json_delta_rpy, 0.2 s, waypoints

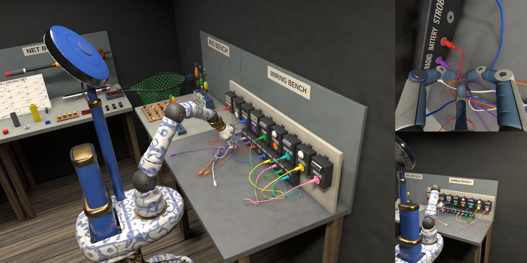R 643 219 894, 54 -4 -84, -83 14 -54, 20, tips 0 -18 133, 16 9 133, -16 9 133. Base. Camera -94 -1289 1930, 28 83 -49, 92 -37 -10

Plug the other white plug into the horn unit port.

{"arm": {"position": {"x": -47.1, "y": -29.7, "z": 6.1}, "rotation": {"roll": 2.7, "pitch": 6.1, "yaw": -15.9}, "thumb": {"thumb_x": 0.0, "thumb_y": -0.7, "thumb_z": 0.1}, "index": {"index_x": 0.6, "index_y": 0.1, "index_z": 0.5}, "middle": {"middle_x": 0.1, "middle_y": -0.1, "middle_z": 0.1}}}
